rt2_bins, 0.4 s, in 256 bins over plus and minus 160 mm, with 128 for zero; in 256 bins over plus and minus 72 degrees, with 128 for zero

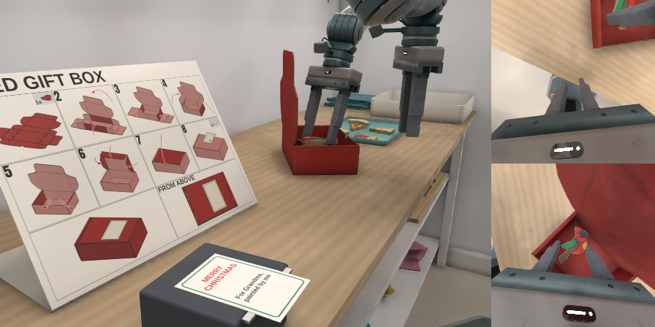R 553 44 77, 13 26 -96, 89 -45 0, 65. L 349 104 127, 0 0 -100, 44 -90 0, 30. Base. Camera 299 1039 315, 39 -87 -29, -91 -41 0

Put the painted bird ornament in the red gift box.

0 127 128 95 128 128 128 159 128 128 128 128 128 128 195 128 128 128
